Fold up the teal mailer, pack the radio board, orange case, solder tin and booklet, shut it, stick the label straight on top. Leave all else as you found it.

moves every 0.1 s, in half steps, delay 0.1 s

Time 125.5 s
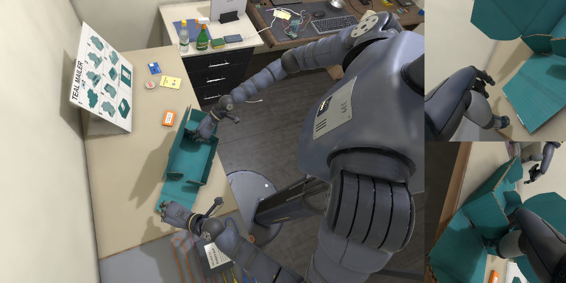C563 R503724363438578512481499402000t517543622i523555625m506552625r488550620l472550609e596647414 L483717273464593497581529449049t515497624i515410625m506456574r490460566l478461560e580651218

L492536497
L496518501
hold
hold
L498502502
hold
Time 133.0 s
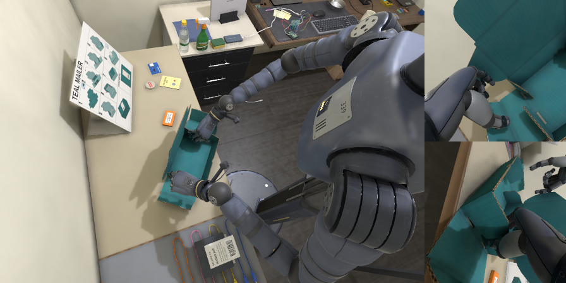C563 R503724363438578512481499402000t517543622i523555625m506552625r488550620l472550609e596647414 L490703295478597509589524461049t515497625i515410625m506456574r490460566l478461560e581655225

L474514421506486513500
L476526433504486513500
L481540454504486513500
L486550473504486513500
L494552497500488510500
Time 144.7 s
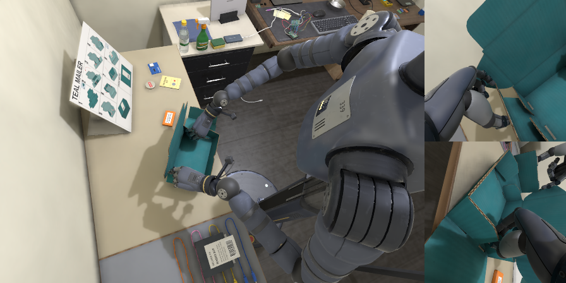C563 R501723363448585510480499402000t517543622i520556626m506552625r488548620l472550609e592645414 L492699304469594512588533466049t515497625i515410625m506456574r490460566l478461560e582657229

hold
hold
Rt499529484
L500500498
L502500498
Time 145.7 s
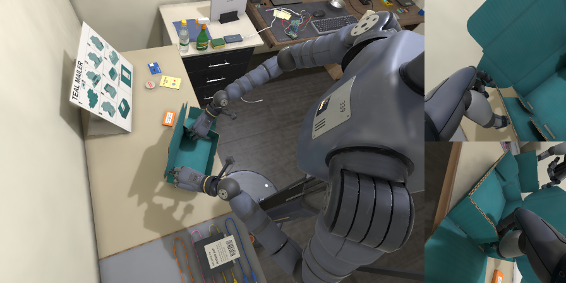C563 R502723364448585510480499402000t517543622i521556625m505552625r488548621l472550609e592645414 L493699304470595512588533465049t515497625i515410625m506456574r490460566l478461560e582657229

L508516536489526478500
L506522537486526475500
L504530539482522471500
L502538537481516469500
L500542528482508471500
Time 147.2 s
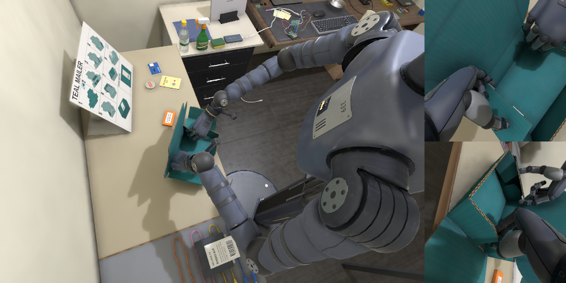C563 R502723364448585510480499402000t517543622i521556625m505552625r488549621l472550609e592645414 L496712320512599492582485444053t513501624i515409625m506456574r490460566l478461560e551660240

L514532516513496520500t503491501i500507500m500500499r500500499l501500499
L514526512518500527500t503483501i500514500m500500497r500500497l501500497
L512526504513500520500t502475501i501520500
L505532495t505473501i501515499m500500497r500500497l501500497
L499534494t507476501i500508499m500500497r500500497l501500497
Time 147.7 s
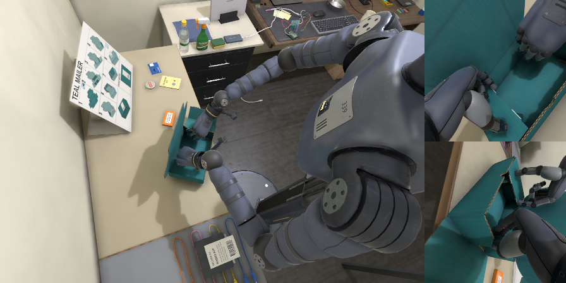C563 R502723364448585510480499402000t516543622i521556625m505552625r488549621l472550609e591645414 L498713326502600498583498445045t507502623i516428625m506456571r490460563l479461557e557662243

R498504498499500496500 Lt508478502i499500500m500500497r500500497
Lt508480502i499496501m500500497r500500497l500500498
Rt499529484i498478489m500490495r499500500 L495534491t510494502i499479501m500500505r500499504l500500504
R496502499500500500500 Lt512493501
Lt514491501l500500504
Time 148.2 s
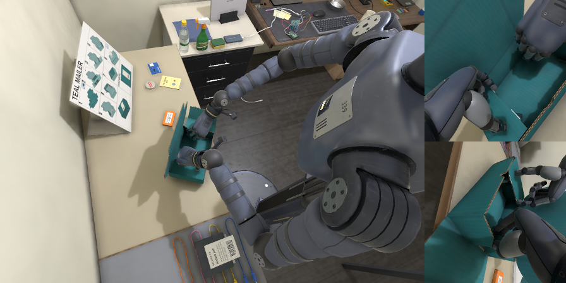C563 R502723364448585510480499402000t517543622i522556626m505552625r488549621l472550609e591645414 L498713326502600498583497445051t507503623i515418626m506457571r490460562l479461556e557662243

Ri496480491m499490495 Lt514489501i500496499r500500502l500500502
Lt515488501
Rt499526487i496484493m499492496 Lt516487501
Rt498512495i496492497m501497498 Lt517486501
Rt499500500i499500500m501501500r500501500 Lt517485501
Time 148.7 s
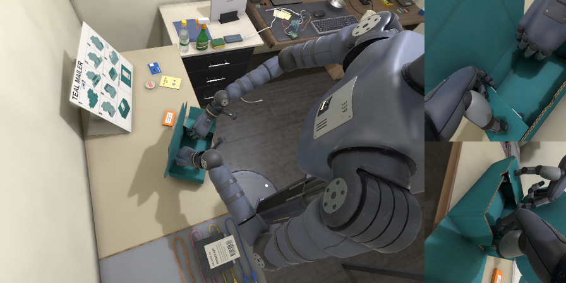C563 R502723364447584510480499402000t518542623i525556626m503551625r487549621l472550609e592645414 L498713326502600497583497444055t510503623i515409625m506456574r490460566l479461559e556662243

Rt500498500i500502500m501502500r500502500l500502500 Lt517484501
Rt500497500i500503500m501504500r500504500l500504500 Lt518483500
Rt500497499i500504499m501505500r500505500l500505500 Lt518481500
Rt499490500i500509499m501512500r500510500l499515500 Lt518480500
Rt498490501i498507500m500510501r501508500l500514500 Lt519480500
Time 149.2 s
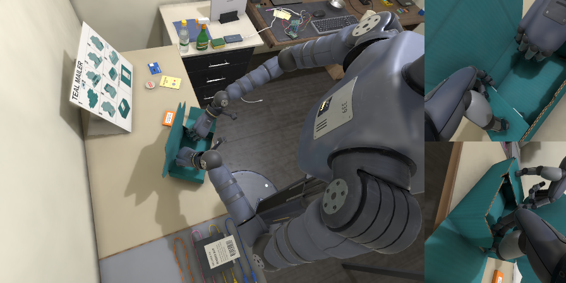C563 R502723363448585510480499402008t517536623i524561625m505558625r487555621l472556609e592645414 L498713325502600497583496444054t512501624i515409625m506456574r490460566l479461559e556662243

Rm499508500r500509500l500510500 Lt519480499
Rt499496501i497501500r500507501l501505500 Lt515481499
Rt499497501i498501500m499502500r500507501l500504500
R502488500498500498500t499497500i499502500m499502500 Lt506485500
R512472498r500503500l500503500 Lt504488501
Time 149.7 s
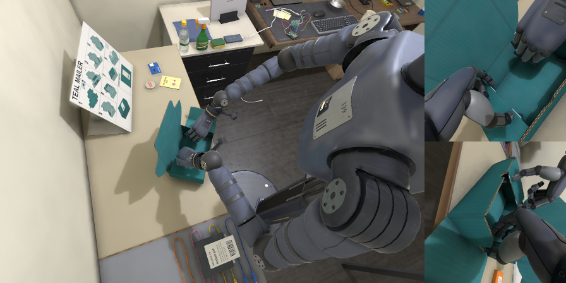C563 R502723363448585510480499402024t515527624i521566625m504566625r487566622l472568609e592645414 L498713326502600499583498444044t528492623i515409625m506456574r490460566l479461559e557662243

R517464497500500498500t500497500i500503500m500503500r500503500l500503500 L499524494t500492501
R516460499 L499518494t497496502
R514458500t500496500i500504500m500505500r500504500l500504500 L497516493t494500502
R512458502t500498500i500502500m500502500r500502500l500502500 Lt491503502
R513458508498500498500t500495500i500505500m500505500r500505500l500505500 Lt489504501
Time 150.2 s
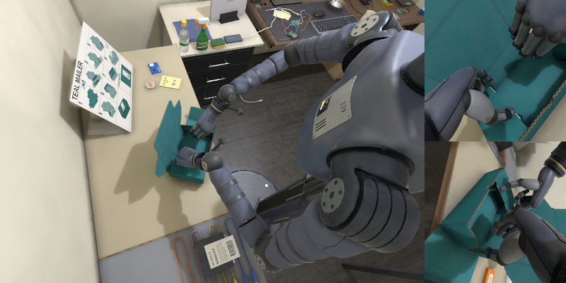C563 R507710363449585510480499402034t515522624i521571626m504571625r487571622l472573609e598642420 L498713326501600501583500445039t531487624i515409625m506456574r490460566l479461559e558662242

R515460519495498495500t500498500i500502500m500502500r500502500l500502500 Lt487506501
R518472541487498492500t500496500i500504500m500504500r500504500l500504500e521472532 Lt484507501
R520488566478498486500t500499500i500501500m500501500r500501500l500501500e528476527 Lt482509500
R520498580475496482500t500498500i500502500m500502500r500502500l500502500e525480520 Lt480510499
R519502584473496481500 Lt481508498
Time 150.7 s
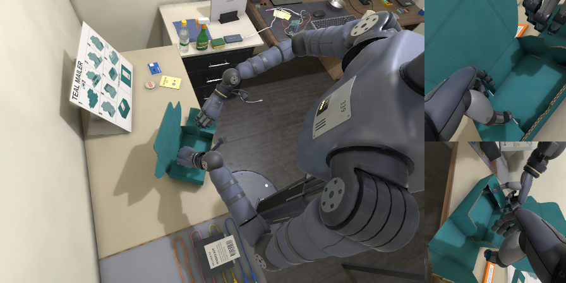C563 R513704377458591496481487403041t515519624i521575626m504575625r487575622l472577609e604635428 L498713327501600501584500445046t519494625i515409625m506456574r490460566l479461559e558662243

R518504578472496483500l500502500 Lt485507498
R515504569476496484500 Lt489504498
R509502544483498489500 Lt494502499
R501500516 Lt498500500
Lt500499501
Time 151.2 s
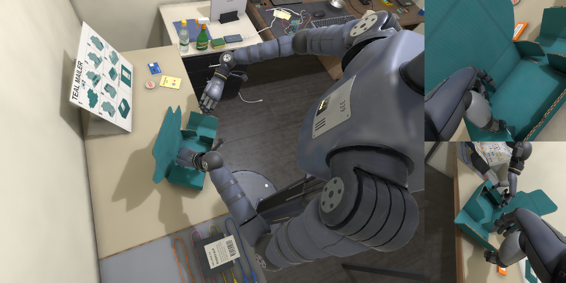C563 R518705391468592478482471406043t515518624i521576626m504576625r487576622l472579609e605635428 L498714326500600500584500445053t507501623i515409625m506456574r490460566l479461559e558662243

Lt502498501
Lt503498501
Lt504498501
Lt505497501
R496502499 Lt506497501
Lt507496501
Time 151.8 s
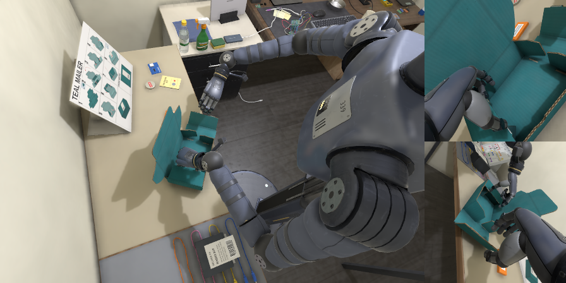C563 R517705391468592478482472406043t515518624i521576626m504576625r487576622l472579609e605635428 L498714326500600500583500445052t509500624i515409625m506456574r490460566l479461559e558662243

Lt508496501
Lt509495501
Lt509495501
R495500491502500500500l500499500 L501514494t510494501
R490498464507502507500 L500512490t510494501
R484496435510502512500 L500510486t510494501
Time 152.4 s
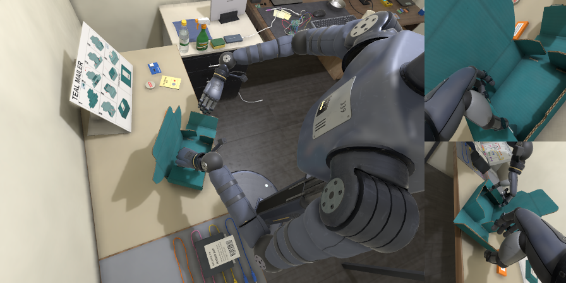C563 R516705389467592480482473406043t515518624i521576626m504576625r487576622l472579609e605635428 L498714325500600499583499445051t512499624i515409625m506456574r490460566l479461559e558662242

R481494418514502514500e495504495 L499508484t509494501
R475498413518502517500t500501500i500499500m500499500r500499500l500499500e485506494 L499508484
R473508417517502519500e480514485 L498506486
R471522427517502521500r500498500l501498500 L498506486t502497500
R470542445517502519500t501507499i500496499m500498499 L496504485t499499500
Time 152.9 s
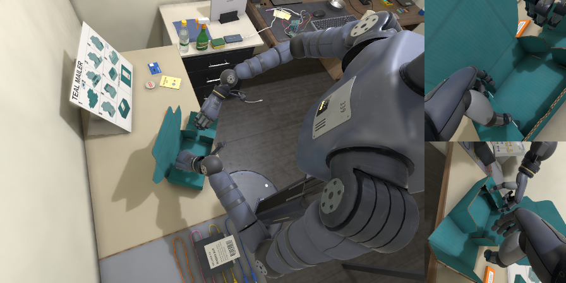C563 R509706366451587496483486402041t515519624i521575626m504575625r487575622l472577609e601639424 L497713322500600500583500445046t522494625i515409625m506456574r490460566l479461559e558661239

R473554463516502517500t500501500i500499500m500499500r500498500l500498500 L496504485t497500500
R477554480510502512500t501507499i500495499m500498500 L498504489t495502500
R481550491507502507500t500499500i500501500m500501500l500499500 Lt494503500
R484544497503500505500t500506500i500497500m500499500 L499504496t494503499
R488540502t499497501i500501501 Lt494503499
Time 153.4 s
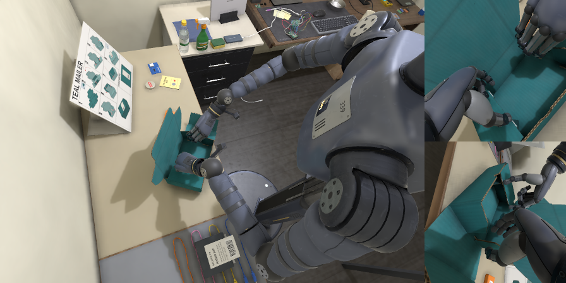C563 R503719361443582504483493402034t516523624i521572625m504574625r487573622l472575609e597646416 L497713320500600501583501445046t520494625i515409625m506456574r490460566l479461559e558660237

R487540504 Lt494503499
R489534502
R496518499 L499502496502500502500t497502500
Lt498502500
Rt501500500 Lt499502500
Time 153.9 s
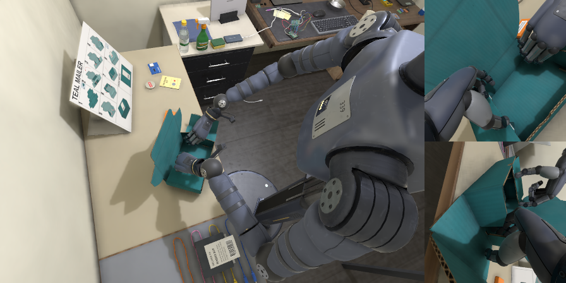C563 R500726361442582504483493402036t514521625i521572626m504573625r487573622l473575609e594649410 L497713320499600501583501445049t515497624i515409625m506456574r490460566l479461559e558660237

hold
Lt500502500
hold
Rt501499500
R500500502 Lt500502500
Lt501502500
hold
Rt501499500
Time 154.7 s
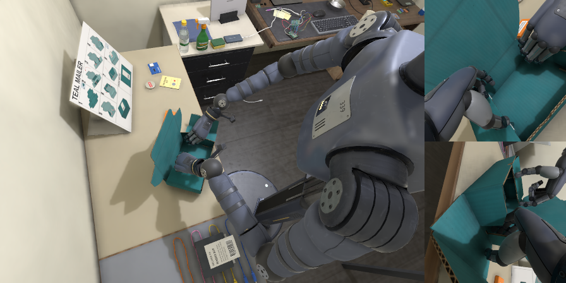C563 R500726361442582504483493402036t515521624i521572626m504573625r487573622l473575609e594649410 L497713320499600501583501445049t515497624i515409625m506456574r490460566l479461559e558660237

Rt501501500i500498500m500499501r500497500l500499500
R499498494500502498500t501503499i500497499m500499500l500497500 Lt501503501
R500494488499502496500t501510498i500493498m500498499r500494500l500493500
R498494486499502496500t502520495i500489497m500495498
R499500484499504494500t503530490i499484496m500492498 Lt501502500
R500502488t499497502i500501501m500497501l500499500
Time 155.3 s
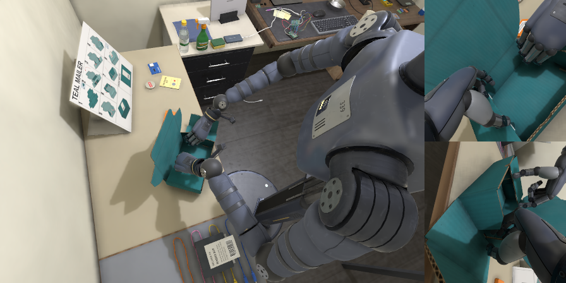C563 R500726359445583505481493402016t516535621i521563623m504569624r488567622l472569609e593649410 L496713320499600501583501445050t516498625i515409625m506456574r490460566l479461559e558660237

Rm500498502
R500500498t498491504i500503502m500502501r500497500l500497500 Lt501501499
Rt501510497i500493499m500497499r500494500l500495500
Rt500499501i500501501m500499500r500497500l500497500
Rt500501501i500497500m500496500r500494500l500494500
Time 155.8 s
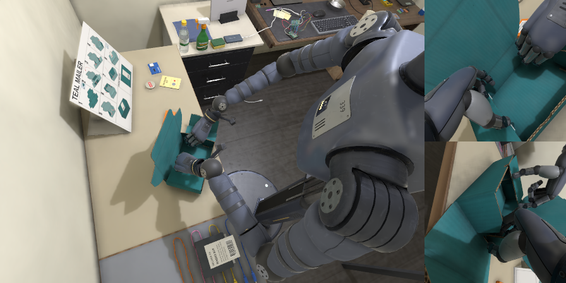C563 R500726358446584505480493402010t516538622i521560624m504565625r488562622l472564609e592649410 L497713320499600501583501445050t516498624i515409625m506456574r490460566l479461559e558660237

Ri500498501m500496501r500494500l500494500
Rt500502500m500495500l500494500
Rt500504500i500496500m500495500r500494499l500494500
Ri500495500m500495500r500494499l500494500 Lt501500500
Rt500503500i500495500m500495500r500495500
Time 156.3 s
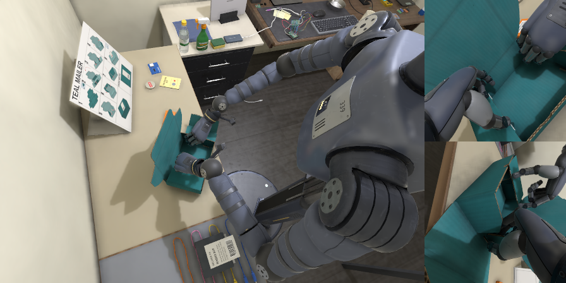C563 R500726358446584505480493402006t515537624i521557625m504559625r487554621l472555610e592649410 L497713320499600501583501445050t516498624i515409625m506456574r490460566l479461559e558660237

Rt500499500i500495500m500495500r500499500
Ri500495500m500495500r500501500
Ri500497500m500495500
Rt501514495i500494497m500498498r500498499l501498499
Rt503528488i499487493m500495496r501496498
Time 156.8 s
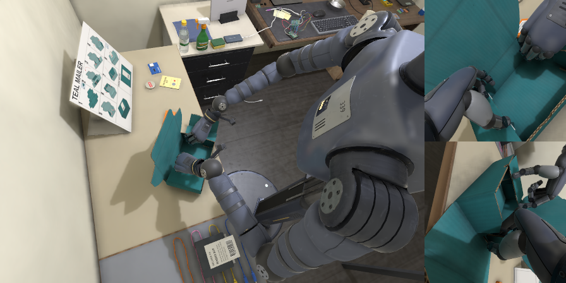C563 R500726358446584505480493402001t515535624i521551626m504552626r487554622l472553610e592649410 L497713320499600501583501445050t516498624i515409625m506456574r490460566l479461559e558660237

Rt505539480i498483490m501493495r501495498l501497499
Rt505537481
Ri497479489m501491496 Lt500499500
Rt503533482r501496498
R502502502501500506500i496477488m500491495r501495498 Lt499499501
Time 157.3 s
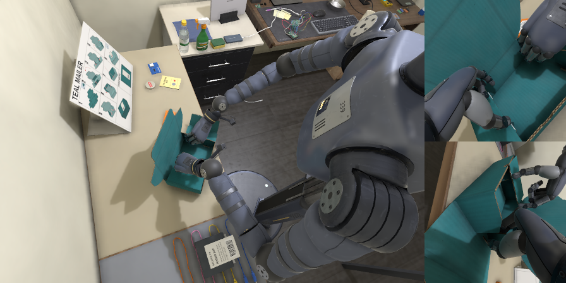C563 R500726358446584505480493402000t517541623i522552626m505552624r488552621l472553609e592649410 L497713320499600501583501445050t517498624i515409625m506456574r490460566l479461559e558660237

R504506501502502511500
R504508499502502512500
R504508499502500512500
R504506501502500512500
R504506501502500512500
